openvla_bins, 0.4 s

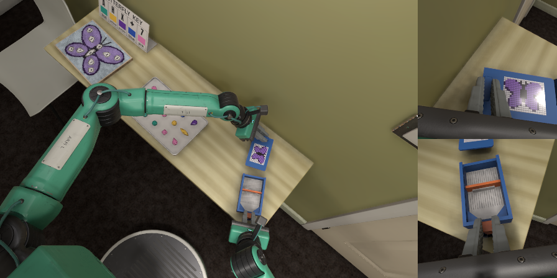R 131 249 931, 14 -34 93, 98 19 -7, 14. L 197 -7 1020, 66 45 60, -32 89 -33, 11. Base. Camera 1006, 0 -35 -94

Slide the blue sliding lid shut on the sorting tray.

128 128 128 128 128 128 0 123 144 123 130 129 130 0 128 128 128
